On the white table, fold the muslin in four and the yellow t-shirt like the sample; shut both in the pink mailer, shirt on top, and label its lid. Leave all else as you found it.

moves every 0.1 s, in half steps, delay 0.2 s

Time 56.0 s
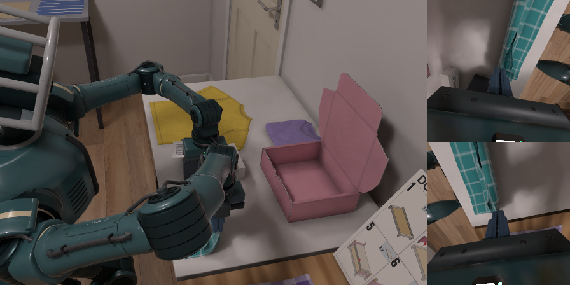C537 R509689412500600500597500523002e492607345 L501689456500600500403500477002e460646517

R491458494 L485460493e498474502
R495458495 L489458494e496460501
R497460495 L493460495e494454501
R496462497 L495462495e499464494
R500464498 L497462495e498478498
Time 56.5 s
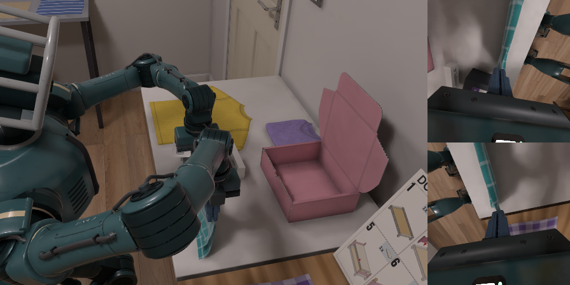C537 R506678411500600500597500523002e488602341 L497678454500600500403500477002e459638517

R500468498 L496466497e499478496
R500470498 L498470498e499476494
R500472498 L498472498e497474495
R500476498 L500476498e497474495
R500482498 L500480498e497476495
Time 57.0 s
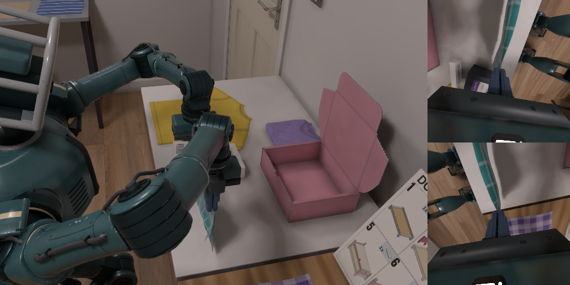C537 R506667410500600500597500523002e484598340 L496667452500600500403500477002e459629515

R500490500 L500488498
R500496500
hold
hold
hold
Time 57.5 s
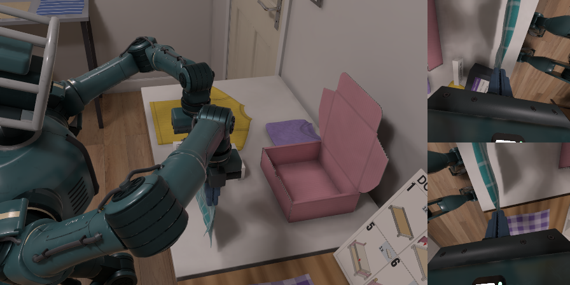C537 R506664410500600500597500523002e484598339 L495664452500600500403500477002e458626515

hold
hold
hold
hold
hold
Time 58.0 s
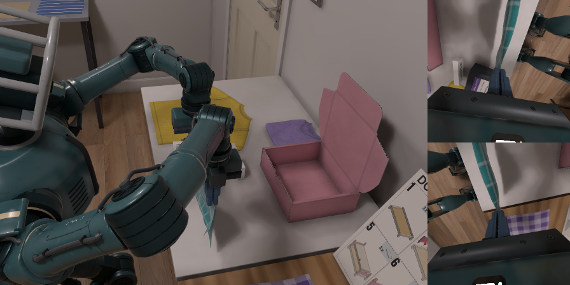C537 R506664410500600500597500523002e484597339 L496664452500600500403500477002e458626515

R500506500 L500506500
R500512500 L500510500
R500516500 L500514500
R500516500 L500518500
R500518500 L500520500
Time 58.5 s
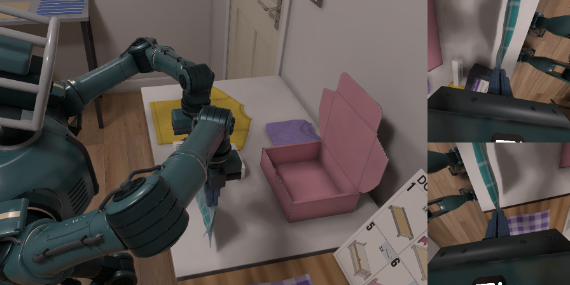C537 R506665410500600500597500523002e484598339 L496665452500600500403500477002e458627515

R500520500 L502520500
R502522500 L502522500
R502522500 L504522501
R506522501 L506522501
R508522501 L510522502500502498500
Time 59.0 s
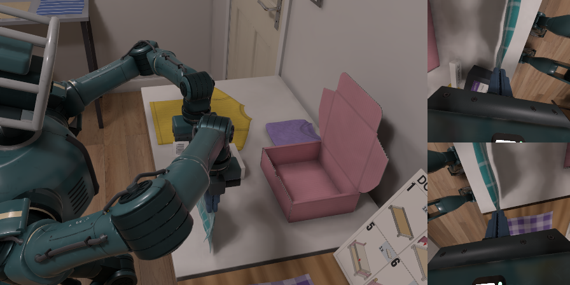C537 R506670410500600500597500523002e486600340 L496670452500600500403500477002e459629515

R512522502 L513522504
R513520504 L513520504500500500500
R512520504 L512520504
R510520502 L508520501
R506518501502500498500 L504518501
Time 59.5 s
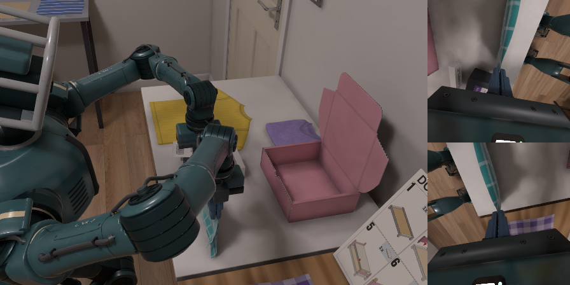C537 R508676410500600500597501523002e488602341 L498676453500600500403500477002e459633516

R504516501 L504516501
R502514500500500500500 L504514501
R502510500e501498506 L502512500
R502506500
L500502500
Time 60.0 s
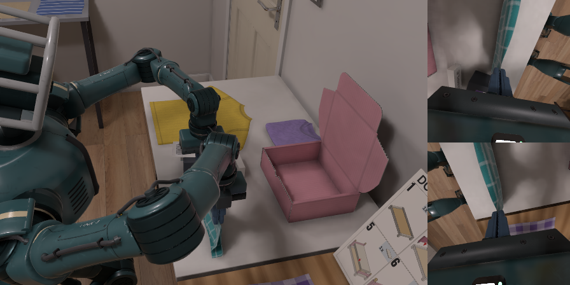C537 R510681411500600500597500523002e489605342 L500681453500600500403500477002e460635515

hold
hold
hold
hold
hold
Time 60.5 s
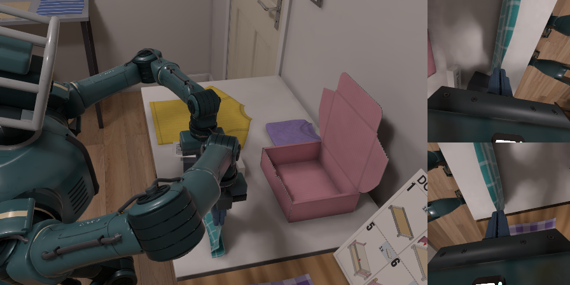C537 R510682411500600500597500523002e489604342 L500682453500600500403500477002e460635516

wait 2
R498504500 L498504500
R496508499 L496508497
R496512499 L496512497
R498514500 L498514500
R502516500 L502516500
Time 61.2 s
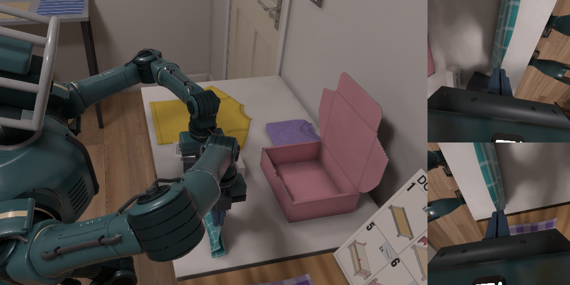C537 R510682411500600500597500523002e490604342 L500682453500600500403500477002e460636516

R506518501 L506516503
R510518502 L510518504e503502496
R512518504 L512520504
R512518504 L512518502
R512518502 L512516502
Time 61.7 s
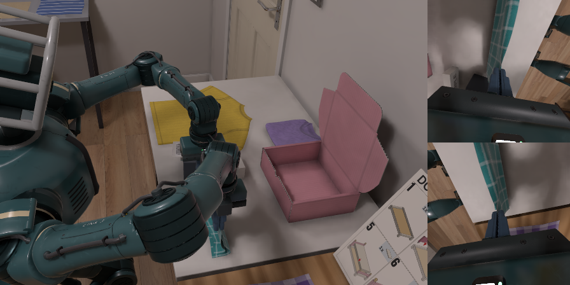C537 R511687411500600500597500523002e491606343 L501687453500600500403500477002e460638516

R514516502 L514516502
R514514502 L514514502
R513512504 L512512502
R512510504 L512510502
R510508504 L510508504
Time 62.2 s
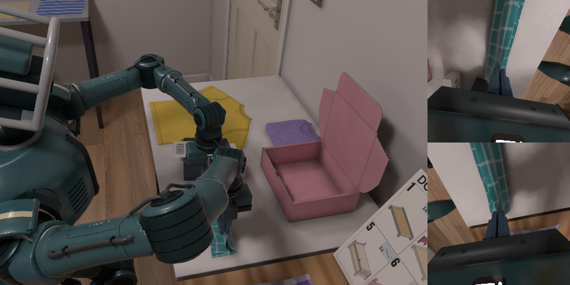C537 R514691412500600500597500523002e493609345 L504691454500600500403500477002e461640515

R508506501 L508506503
R504504501 L506504501
L502502500
hold
hold
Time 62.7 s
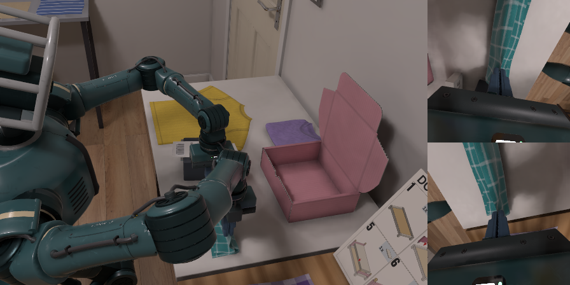C537 R516693412500600500597500523002e494611346 L506693455500600500403500477002e461641514

hold
R504504501499500504500 L504504501499498504500
R510508502497500508500 L510508502497498508500
R513512504496500510500 L514512502496500512500
R515512505496500512500 L514512502496502512500
R518514503498500514500 L516512503498500514500
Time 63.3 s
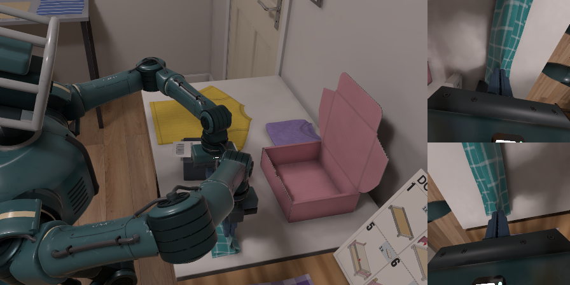C537 R517694412497600499597503523002e495612347 L507694455497600499403497476002e462642513

R520514503497500516500 L519514505497500516500
R519514505495500517500 L519516505495500517500
R519514507495500517500 L519514505495500517500
R517514505495500517500 L518512503495500517500
R518512503495500517500 L518512503495500517500
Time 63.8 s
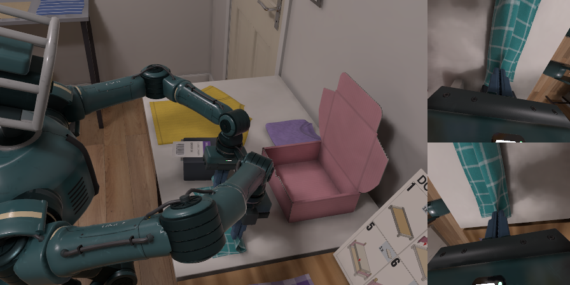C537 R522697413484599496596517523002e498619353 L512698456483599496404483477002e465645508

R517510505495500517500 L517512505497500518500
R517510505495500515500 L517510505497500518500
R515508505496500513500 L516510503495500515500
R512506504498500512500 L512508502496500512500
R510504504498500512500 L510506502498500510500
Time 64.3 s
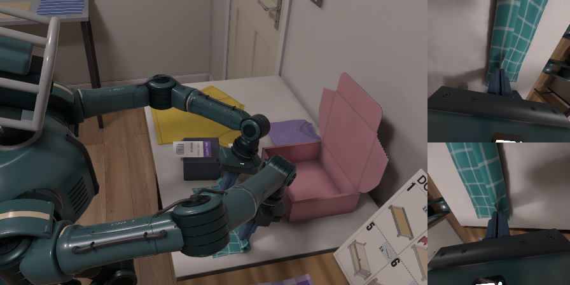C537 R527701415468594492592533522002e501628362 L517701457467594492408466478002e470648499

R508504501496500510500 L508504501499500508500
L504502503499500506500
hold
L500500500
hold
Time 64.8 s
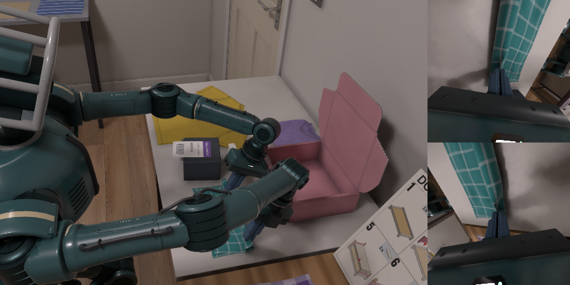C537 R529702415459591490588542521002e501634368 L519702458459591490412458479002e473650492

R502500500
R504502501 L504502501
R508504503502500502500 L508504501
R510506504 L510506502
R510506504 L510506502
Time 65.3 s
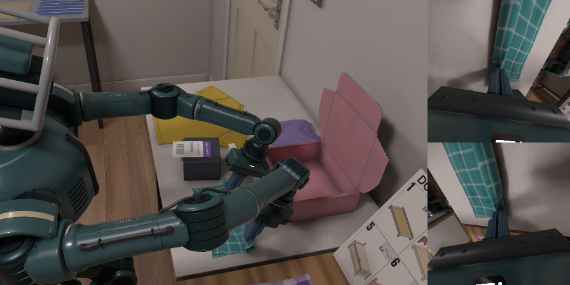C537 R530702415459591490588542521002e501634369 L520702458459591490412458479002e473650491

R510506502 L510506504
R510504502500502500510 L510504502500500500510
R510502502500502500507 L510502502500500500507
R508498503500500500506 L508500501500502500508
R508498503 L508498503
